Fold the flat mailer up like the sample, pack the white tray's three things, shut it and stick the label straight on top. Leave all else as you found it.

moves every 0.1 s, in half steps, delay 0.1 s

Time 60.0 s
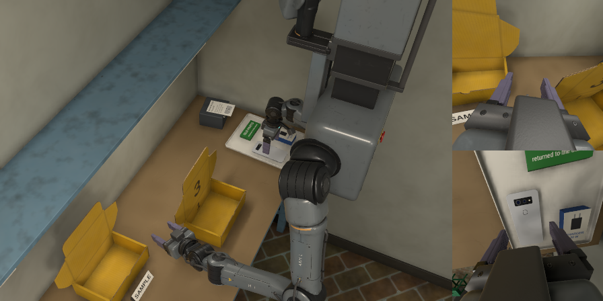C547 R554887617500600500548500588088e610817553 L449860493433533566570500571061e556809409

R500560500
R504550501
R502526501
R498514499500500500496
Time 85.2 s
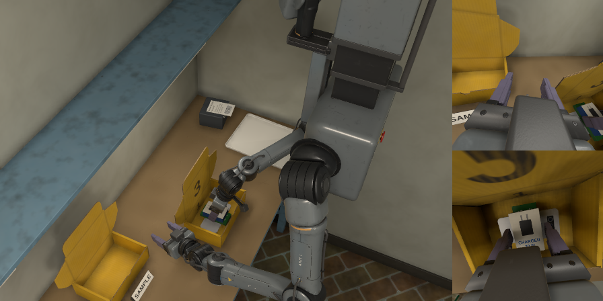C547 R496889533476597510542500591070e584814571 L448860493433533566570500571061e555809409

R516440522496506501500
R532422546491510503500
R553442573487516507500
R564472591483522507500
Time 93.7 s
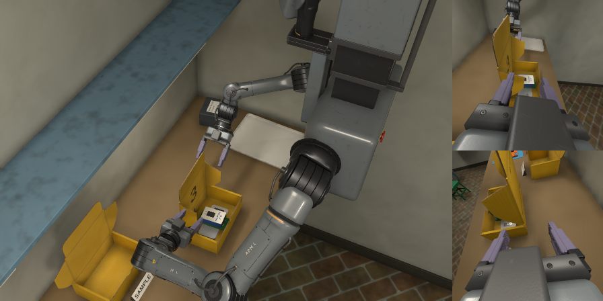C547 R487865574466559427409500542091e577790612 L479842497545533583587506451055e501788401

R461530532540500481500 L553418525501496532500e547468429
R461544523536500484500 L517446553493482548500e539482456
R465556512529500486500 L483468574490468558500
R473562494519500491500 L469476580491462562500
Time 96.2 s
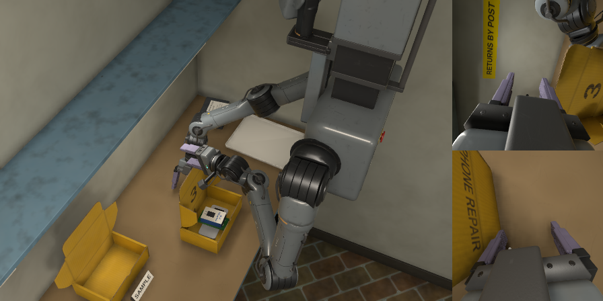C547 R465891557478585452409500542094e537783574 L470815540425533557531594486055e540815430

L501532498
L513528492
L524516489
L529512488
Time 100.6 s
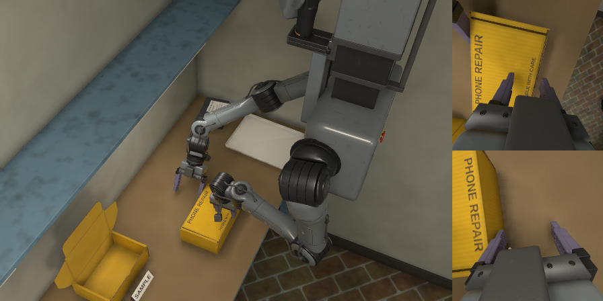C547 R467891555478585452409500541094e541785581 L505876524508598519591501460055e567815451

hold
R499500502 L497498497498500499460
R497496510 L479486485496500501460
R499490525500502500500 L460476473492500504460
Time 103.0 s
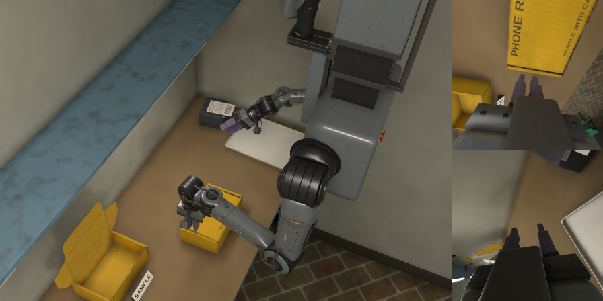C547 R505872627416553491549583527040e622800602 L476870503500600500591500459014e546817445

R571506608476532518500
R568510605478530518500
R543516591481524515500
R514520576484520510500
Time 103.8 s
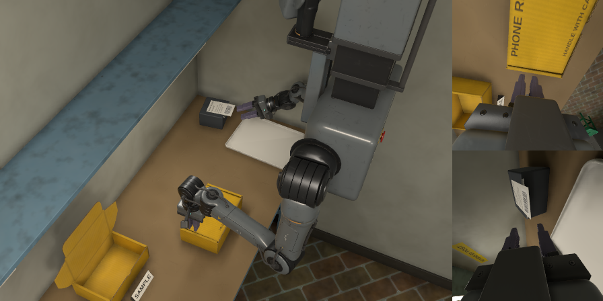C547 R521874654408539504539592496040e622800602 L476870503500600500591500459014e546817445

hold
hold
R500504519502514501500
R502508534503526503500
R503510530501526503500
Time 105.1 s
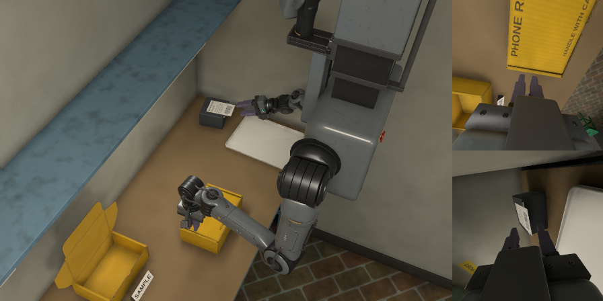C547 R521877663411538526536593490040e621805595 L476870503500600500591500459014e546817445

hold
R477506505
R455512511
R450508514499500502500
R463504511
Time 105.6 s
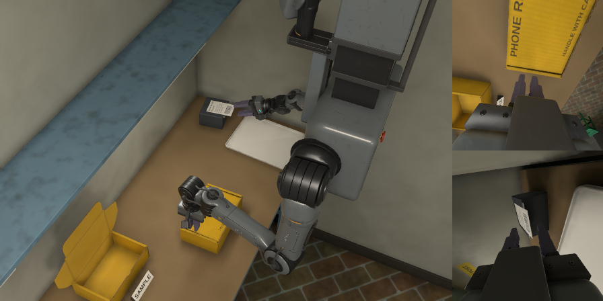C547 R515878664411537526536593490040e612805598 L476870503500600500591500459014e546817445

R483502507
hold
hold
R503500499500500500460
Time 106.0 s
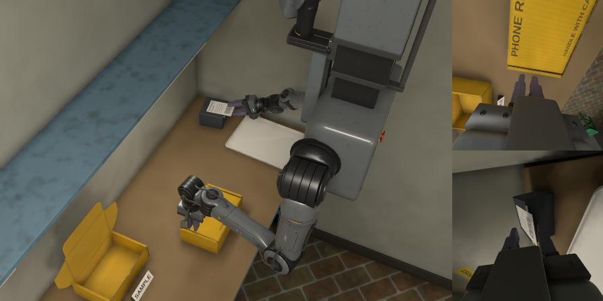C547 R511878666411537526535593489040e609805599 L476870503500600500591500459014e546817445

hold
hold
hold
hold
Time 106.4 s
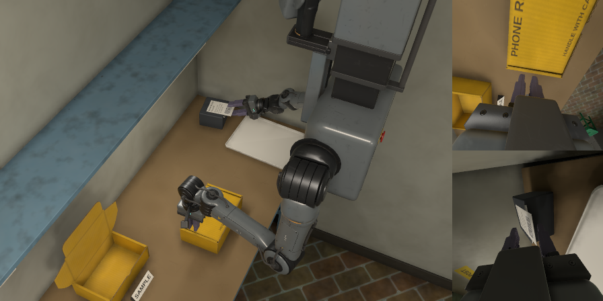C547 R511878665411537526535593489038e609805598 L476870503500600500591500459014e546817445

hold
hold
hold
R500500500
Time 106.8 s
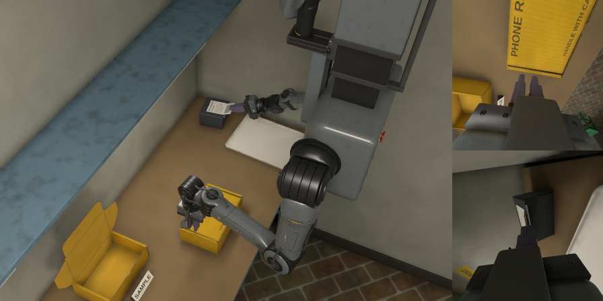C547 R511878665411537526535593490000e609805598 L476870503500600500591500459014e546817445

R502494501
R504484499
R511476497
R518472495
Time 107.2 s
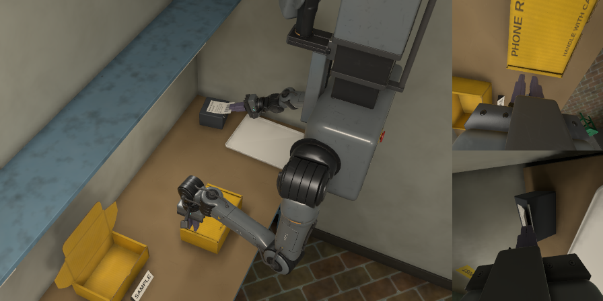C547 R511876665411537526535593490000e611805598 L476870503500600500591500459014e546817445

R523464493
R528460490
R540460487
R544464487
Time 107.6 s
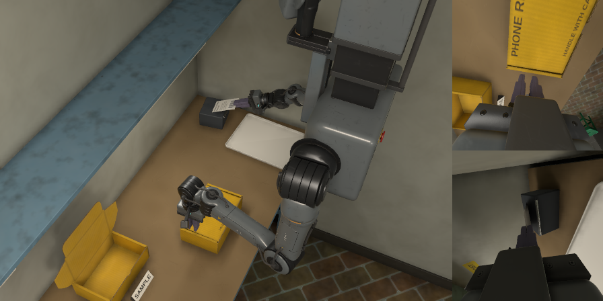C547 R518868664411537526536593489000e625804594 L476870503500600500591500459014e546817445

R528478490
R509492499
hold
hold
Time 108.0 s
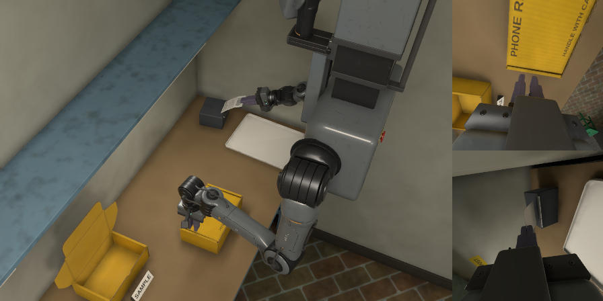C547 R523864662411537526536593489000e630803592 L476870503500600500591500459014e546817445

B500501500
B500510500
B500524500
B500536500
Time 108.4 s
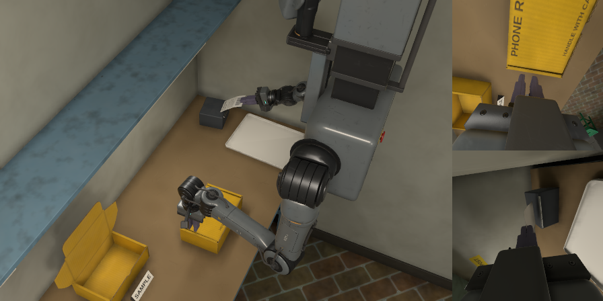C547 R522863661411537526536593490000e627803588 L475870501500600500591500459014e544817441

B500538500
B500528500
B500512500
hold
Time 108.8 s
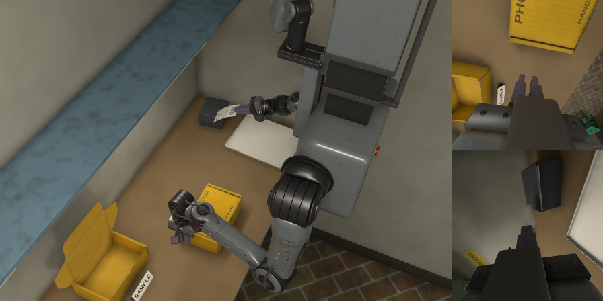C547 R515864646411537526535593489000e622803578 L468870487500600499591500459014e539817431

hold
hold
hold
hold
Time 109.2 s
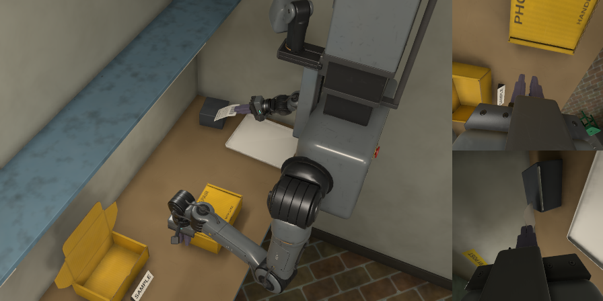C547 R516864647411537526535593490000e622803578 L469870488500600500591500459014e539817430

hold
hold
hold
Re505492510
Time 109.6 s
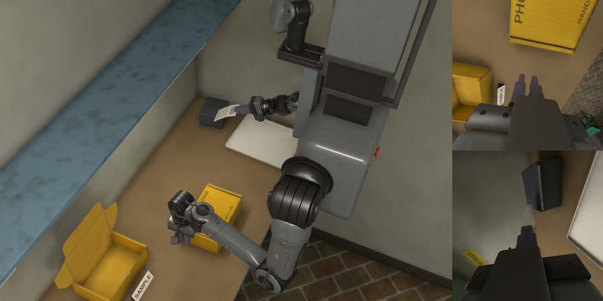C547 R516864647411537526535593489000e622803578 L469870488500600500591500459014e539817430

Re516480524
Re519474533
Re516470536
Re513470538
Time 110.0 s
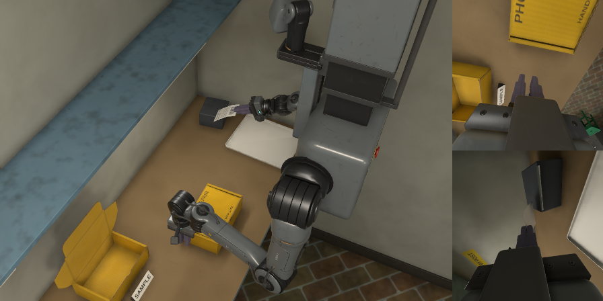C547 R516864647411537526535593490000e625800582 L469870488500600500591500459014e539817430

Re510470537
R501500496e506472533
R502498459501502503500e522484503
R505500411503504505500e540504464
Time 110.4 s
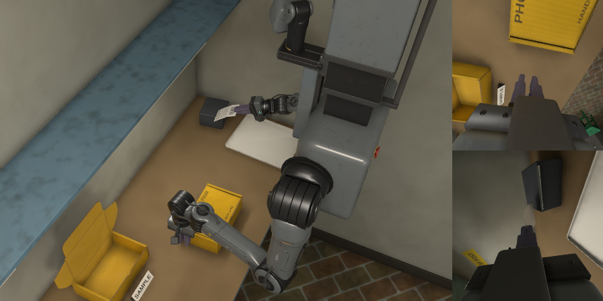C547 R516864647411537526535593489000e627793590 L469870488500600500591500459014e539817430

R507504383503506505500e545516443
R508500381502506507500
R507496385502504507500
R506496387502504507500
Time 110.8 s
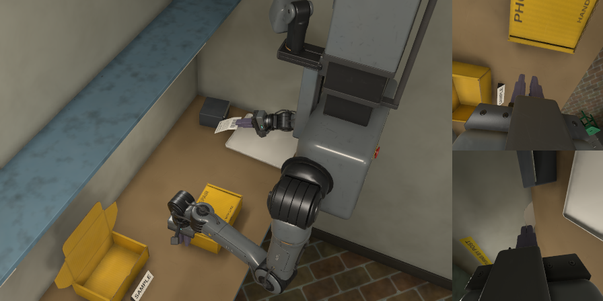C547 R517864624411533530531594490000e636795580 L469870488500600500591500459014e539817430

R506498387502506507500
R507498385502506507500e519514433
R507498385502506507500
R507498385504504508500
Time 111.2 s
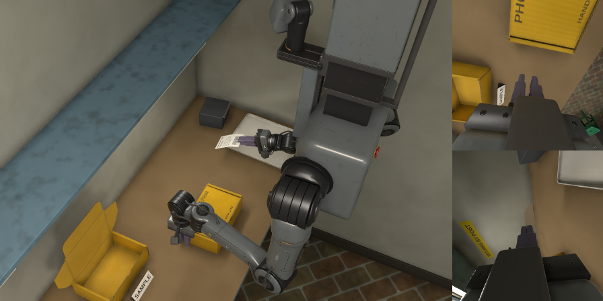C547 R519863596410528535526596490000e643799560 L469870488500600500591500459014e539817430

R505500382504504508500
R505498384503506505500
R499500384503506505500e496510427
R490504386502504507500
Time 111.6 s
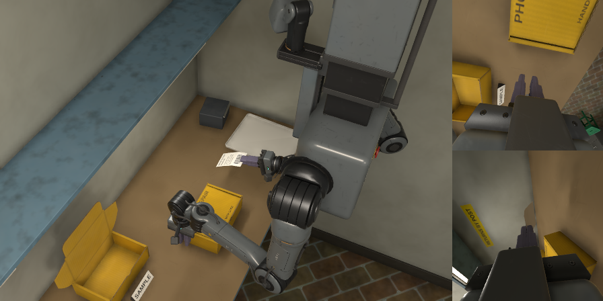C547 R521862570411523539521597491000e644802543 L469870488500600500591500459014e539817430

R471506390502502507500
R454508393503500505500
R444512397503500505500
R443514400503500505500 L499500502
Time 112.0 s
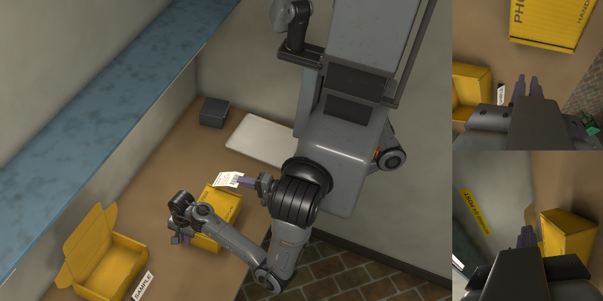C547 R515864548411519541517598493000e638805531 L469870488500600500591500459014e539817430

R442514398501500504500 L508500528
R444514403501500504500 L519502560
R462518436 L524502579
R486526477 L525500579
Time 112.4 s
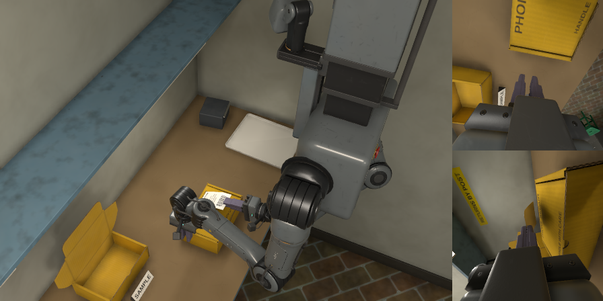C547 R502867526410514541513599494000e623808516 L471870494500600500591500459014e537817433

R504530499500498500500e481508507 L527500580
R508530500e483510514 L527502580
R506528500502500501500e484508505 L525506579
R505522497501500503500 L527512575
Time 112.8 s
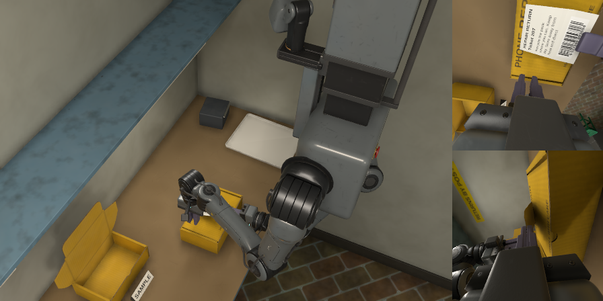C547 R501873523410514541513599494000e617810515 L477870512500600500591500459014e532815441

R505520497503500505500 L529520574
R505518497502500507500 L528526570
R503512499 L519518546
R500504500501500503500 L508506515
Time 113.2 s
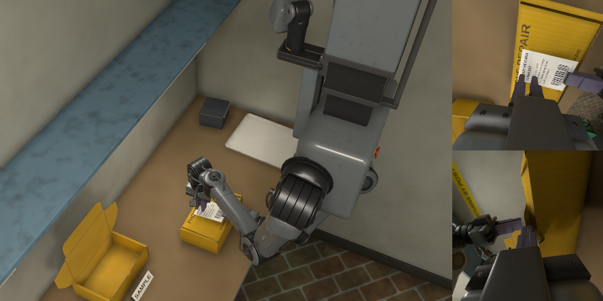C547 R502878522409509541508600496000e612811514 L483875530500600499591500459014e529813453

hold
hold
L500516500
L500528500
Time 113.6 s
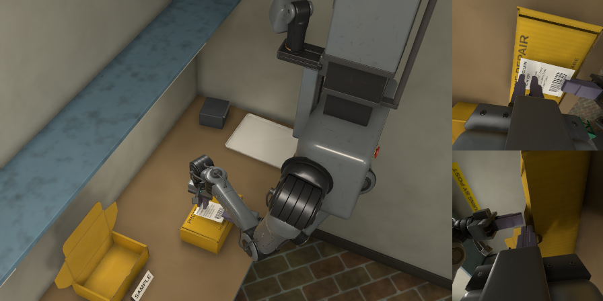C547 R502878522409508541507600497000e612811513 L484875530500600500591500459014e529813453

L500528500
R500502500498500499514 L498524499
R500498500
R503494499 L501512498
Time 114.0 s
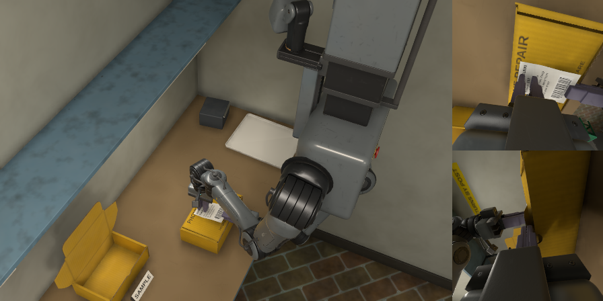C547 R502878522409509541508600496000e612811514 L483880531500600500591500459013e529812454

hold
hold
R511506497
R524506497501500498500
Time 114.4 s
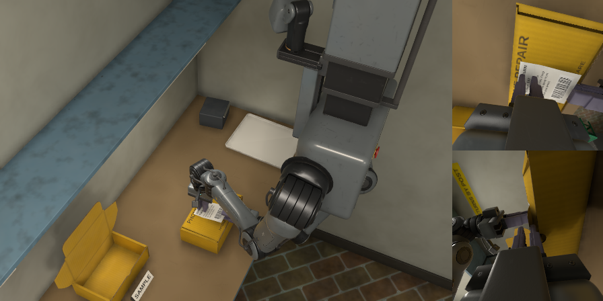C547 R502876522409508541507600496013e613811514 L483880531500600500591500459013e529812454

R542506499
R559504506 L503510497
R560490529497500495500 L503498497
R559482558497500491540 L510488495
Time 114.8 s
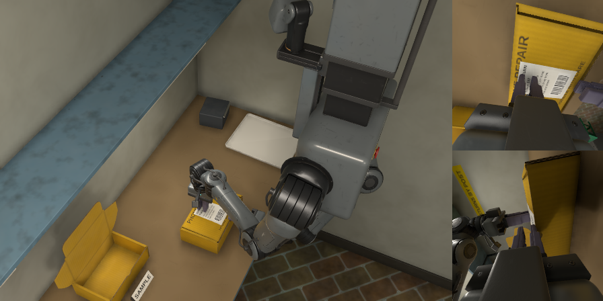C547 R511876523409509541508600496014e623809516 L483880531500600500591500459014e530813453

R551476572497500491540 L536488486
R541478578497500491540e563482560 L554500475
R534482580494500492540e554482563 L543516478
R531482583496500492540e547480559 L515522492
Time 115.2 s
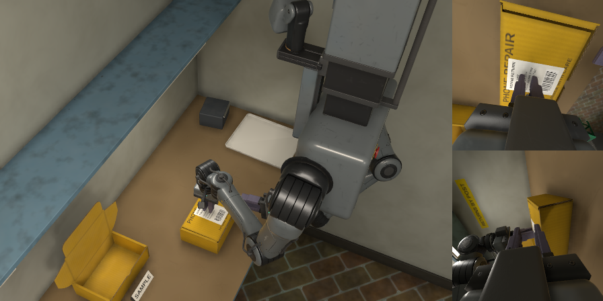C547 R522872539410518541516598493043e638805529 L492880527500600500591500459014e534815447

R527482588496500492530e543480557
R525484581496500492500e536480553
R516490549 L499496502
R505496516 L507486498
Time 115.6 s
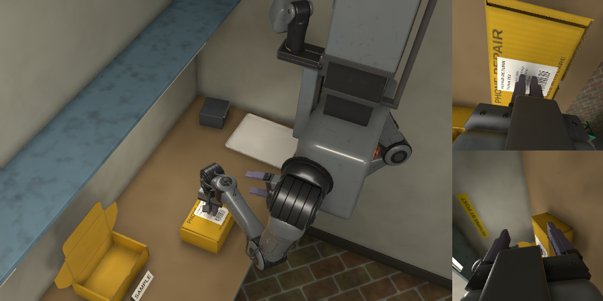C547 R527869555411524540522597490080e645801538 L493881526500600500591500459013e534815447

L532488485
L555500473
L542516480
L514524494
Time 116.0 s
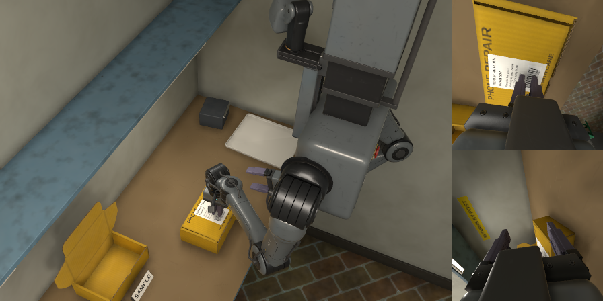C547 R528868557411524540522597490080e646800539 L499879523500600500591500459014e537816442

L499516502
L499508502
L499492502
L497470497500502500540
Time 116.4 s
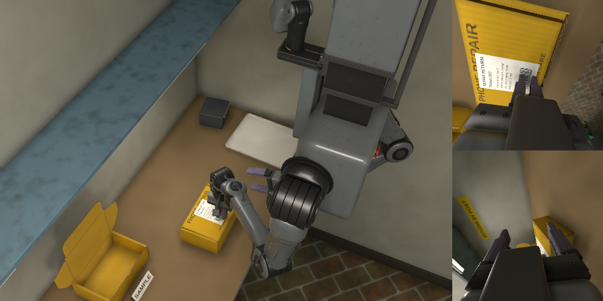C547 R528868557411524540522597490080e645800539 L501881522500600500591500459013e538816441

L486446472500502500540
L475438446500500500540
L465452424500498500540
L460470414501500498540
